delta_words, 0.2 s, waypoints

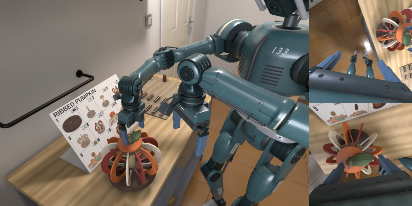R -86 526 598, 1 100 0, 50 0 87, 101. L 90 393 427, 0 100 0, -41 0 91, 110. Base. Camera 719, 0 54 84, 100 1 0

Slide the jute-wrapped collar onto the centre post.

R up 25 tipaway 0 L right 0 B500500500
